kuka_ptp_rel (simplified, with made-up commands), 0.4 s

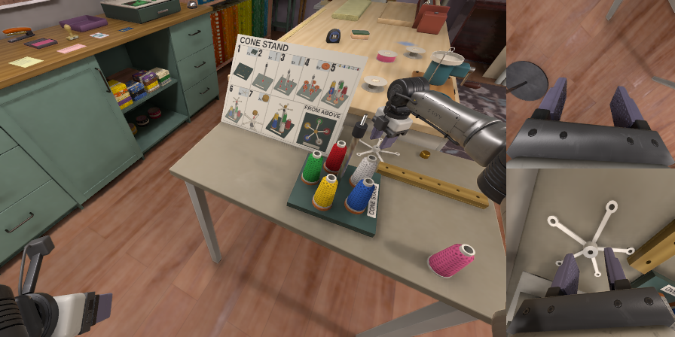R joints 93 71 -98 53 -86 87 -93, 492 -709 48, 0 0 -100, -97 26 0, 40. L joints 104 48 -105 128 78 -71 58, 455 164 79, 30 -12 -95, -41 -91 -1, 66. Torso joints 496. Base. Head -32 47. Camera 228 -42 526, 58 -36 -73, -53 -85 0

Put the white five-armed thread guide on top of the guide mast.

R: PTP_REL {A1 -0.63, A2 0.04, A3 -0.03, A4 0.17, A5 0.21, A6 -0.62, A7 0.12}
